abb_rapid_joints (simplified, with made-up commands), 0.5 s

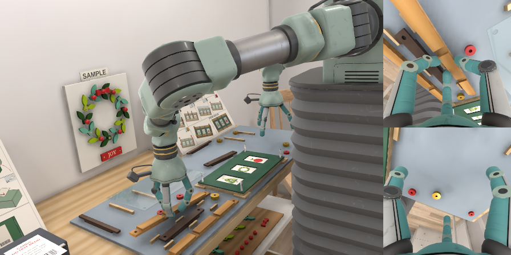R joints 81 51 -106 118 -132 86 -44, 408 -240 82, 0 1 -100, 0 -100 -1, 142, tips 0 -82 146, 71 41 147, -71 41 146. L joints 81 66 -113 107 -124 73 24, 405 385 43, 0 0 -100, 100 -2 0, 28, tips 0 23 146, 18 -12 145, -18 -11 145. Torso joints 434. Base. Camera -139 964 492, 59 -75 -28, -80 -59 -9
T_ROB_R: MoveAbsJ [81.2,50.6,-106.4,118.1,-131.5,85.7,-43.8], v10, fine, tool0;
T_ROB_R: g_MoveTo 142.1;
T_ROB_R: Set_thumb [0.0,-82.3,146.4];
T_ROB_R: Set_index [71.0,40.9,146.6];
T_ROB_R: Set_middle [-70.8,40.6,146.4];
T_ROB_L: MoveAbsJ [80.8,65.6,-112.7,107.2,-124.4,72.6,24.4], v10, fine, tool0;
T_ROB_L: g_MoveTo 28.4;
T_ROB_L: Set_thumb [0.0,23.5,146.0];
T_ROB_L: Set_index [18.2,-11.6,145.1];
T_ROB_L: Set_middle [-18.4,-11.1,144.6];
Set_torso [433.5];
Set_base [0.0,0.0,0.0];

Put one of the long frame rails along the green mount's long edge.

T_ROB_R: MoveAbsJ [82.0,50.8,-106.2,118.5,-131.0,86.3,-44.0], v10, fine, tool0;
T_ROB_R: Set_thumb [0.0,-82.3,146.5];
T_ROB_R: Set_index [71.5,40.8,147.0];
T_ROB_R: Set_middle [-71.1,40.5,146.6];
T_ROB_L: MoveAbsJ [86.0,53.6,-112.3,116.3,-128.0,80.7,42.3], v200, fine, tool0;
T_ROB_L: g_MoveTo 23.1;
T_ROB_L: Set_thumb [0.0,20.5,145.0];
T_ROB_L: Set_index [16.3,-9.2,144.8];
T_ROB_L: Set_middle [-16.8,-8.9,144.6];
Set_torso [427.6];
Set_base [0.1,0.1,0.0];
